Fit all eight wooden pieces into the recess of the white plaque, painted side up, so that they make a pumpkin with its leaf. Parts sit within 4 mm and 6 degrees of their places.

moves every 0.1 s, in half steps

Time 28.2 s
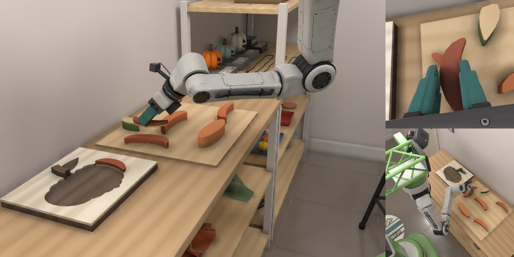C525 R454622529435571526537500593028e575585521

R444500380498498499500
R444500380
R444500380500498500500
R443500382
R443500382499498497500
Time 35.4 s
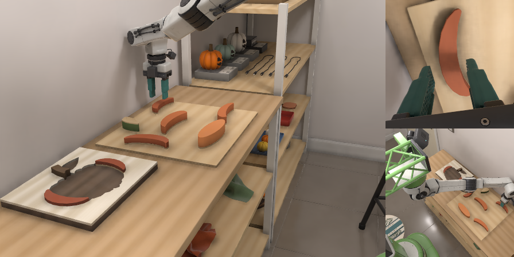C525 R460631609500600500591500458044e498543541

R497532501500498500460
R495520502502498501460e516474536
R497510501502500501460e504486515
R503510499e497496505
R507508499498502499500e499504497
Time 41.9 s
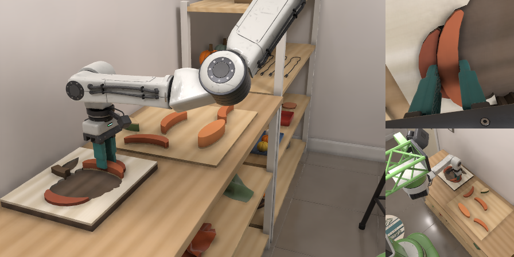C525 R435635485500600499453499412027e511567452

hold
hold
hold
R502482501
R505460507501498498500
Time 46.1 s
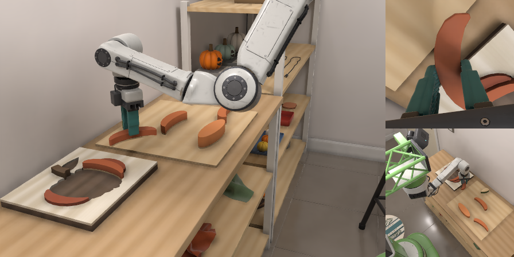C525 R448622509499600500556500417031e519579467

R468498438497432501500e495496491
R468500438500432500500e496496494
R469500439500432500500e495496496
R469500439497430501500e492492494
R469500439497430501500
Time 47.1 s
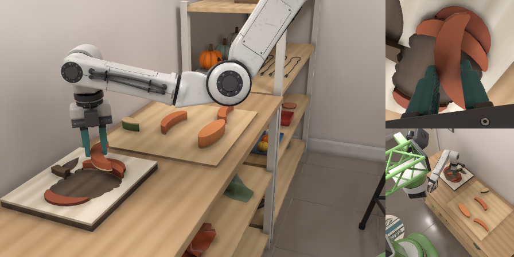C525 R431623476502600497595499531031e513574464

R469500439500432500500e474478485
R469500439498432499500e472474484
R468500438497430501500e470474488
R469500441497432501500
R471506444498438499500
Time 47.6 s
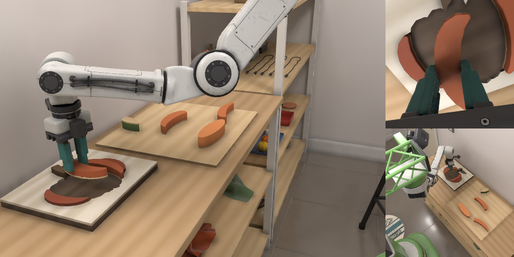C525 R422623459504600498558500582031e505567461

R475512450500446500500
R484526468500462500500
R492532485500482500500
R498524495497494501500
hold
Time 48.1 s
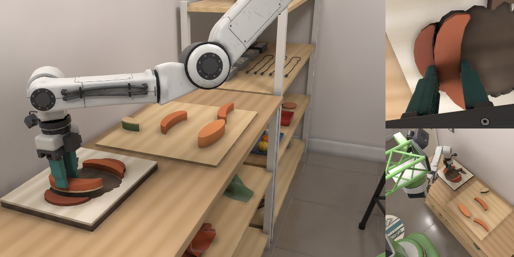C525 R419629453505600498537500593031e500562460

hold
R500498500
hold
R502502501
R503504499
R503506499
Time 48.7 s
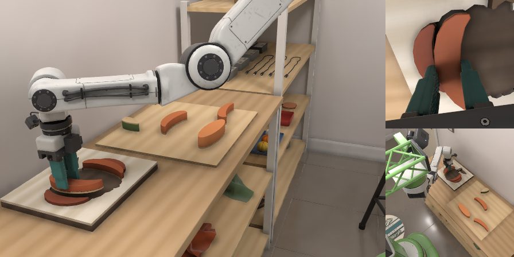C525 R420630453504600498537500593031e501563461

hold
R502504501
R500506500
R501506498
R499506497
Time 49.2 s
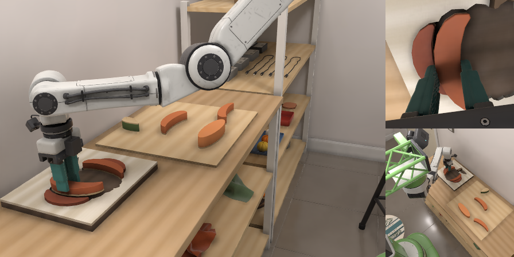C525 R420632453504600498537500593031e500563461

R499508497
R498508499
R497506501
R494504504
R496504503503500504500
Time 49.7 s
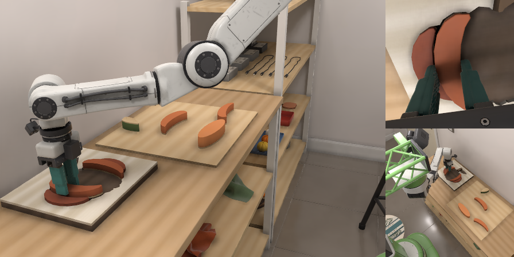C525 R419634453504600498537500593031e499562461

R498504499503500508500
R500506496503500508500
R503506495
R502502496501500503500
hold
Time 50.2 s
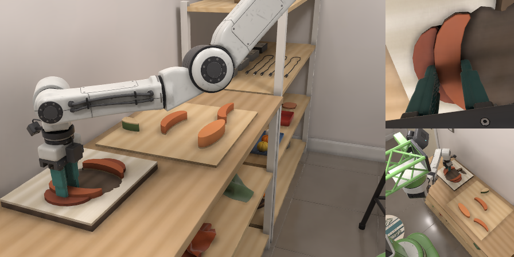C525 R419635453500600500537500593031e502564461

R501502498
hold
R501502498500500500510
R501502498500500500509
hold
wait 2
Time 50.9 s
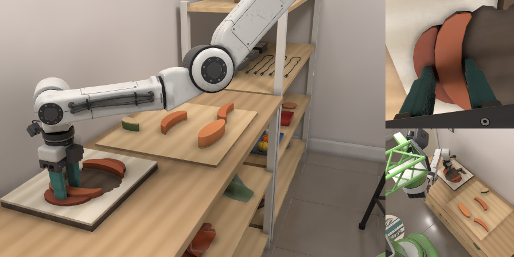C525 R419635452500600500537500593040e502564460

hold
R501494503
R505472509502504501500
R510452520503510504500
R525454559506524512500e551546509
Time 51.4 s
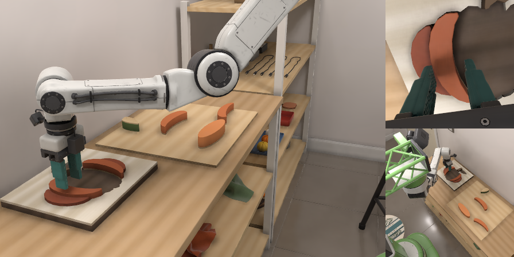C525 R420628455497600502542500591040e505567461

R539472599509540518510
R550488622514548522500
R555494626518550522500
R556496629519552520500
R556496629520552518500
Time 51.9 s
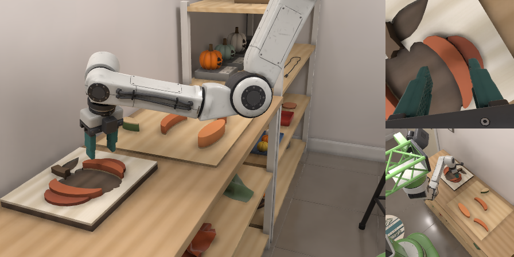C525 R434625488483596520577500564050e525582471

R558496630524552516500e554528535
R559496630525552512500e546520529
R560496629526552510500
R562494630529552509500
R563494628530552508500
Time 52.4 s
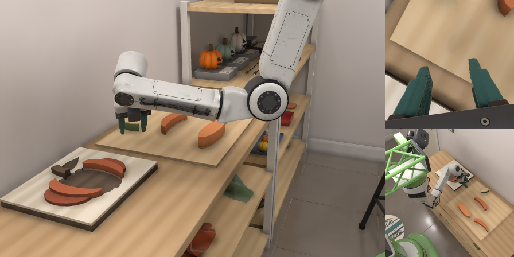C525 R450624522489586550598500521050e537588480

R564496626530554503500
R567496625529554500500
R565496624529554499500
R565496624531554495500
R561496618528550491500
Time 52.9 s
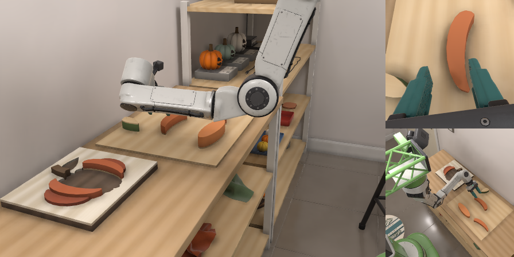C525 R468623556521569569596500471050e534587485

R550496595521542492500e450482512
R536498568516530494500
R519498535509516495500
hold
R500500500
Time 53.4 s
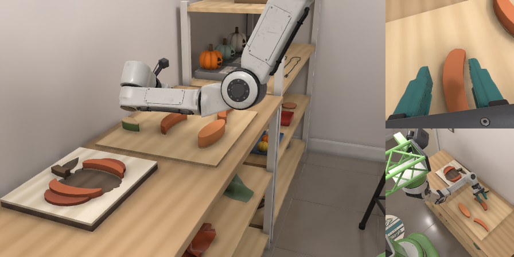C525 R474622568537562570588500453050e525584487

hold
R500502500
R500516500
R498532499
R498536499
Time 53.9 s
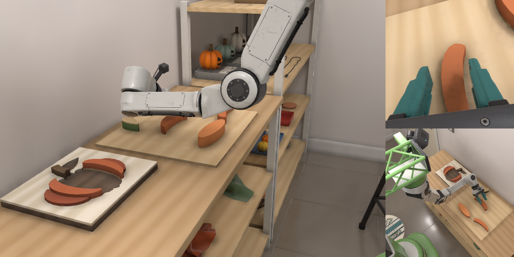C525 R474627568537561570589500454050e525584488

R498532499500500500460
R500524500500500500460
R500516500499500502460
hold
R500502500500500500460
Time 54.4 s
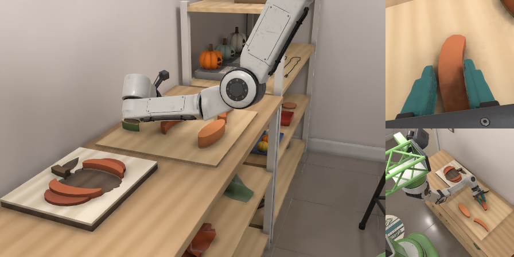C525 R474632568537562570588500453034e525584488

R500500500500500500462
hold
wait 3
R500468500
R496438494500496500500
R482428463500484500500
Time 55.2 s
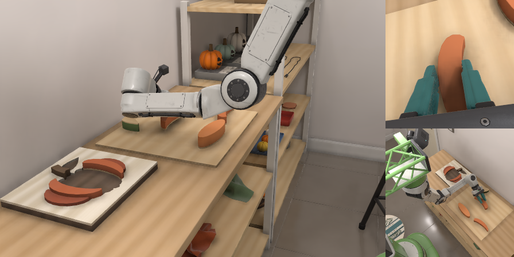C525 R474626568536562570589500454033e526584488

R466438428500468500500
R449462398500456500500
R443488384498448499500
R438500375498444499500
R437502372496444500500
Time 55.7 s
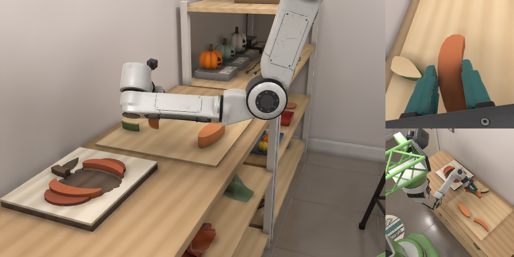C525 R461617541505563578600500494033e539589483

R436502370496444500500
R436502370496442500500
R436502370496442498500
R436502370496442498500
R436502370496442498500
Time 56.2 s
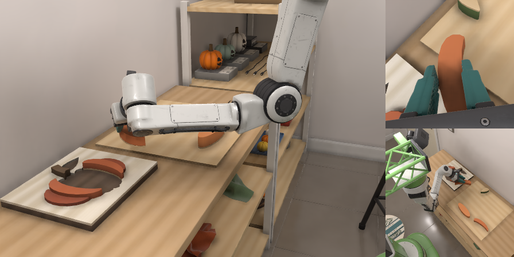C525 R444618506466565568589499545033e544590481

R437502368496442498500e498498477
R435500367498442499500
R438500366498442499500
R442502379496448498500
R451506394496454498500
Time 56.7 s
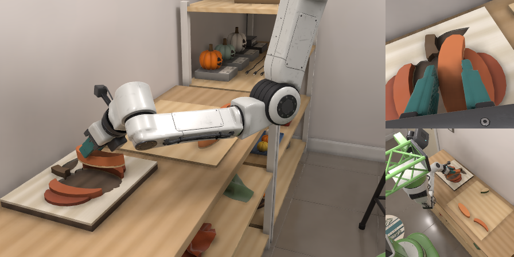C525 R427619472439568541555499583033e541588474

R466516428498468499500
R481524462498482499500
R492518485
R497506496500498500500
hold
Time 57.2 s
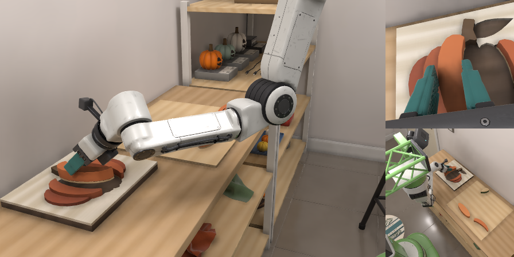C525 R422622461433568530541500591033e539587472

hold
hold
hold
R501500503
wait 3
R500500500
R500504500
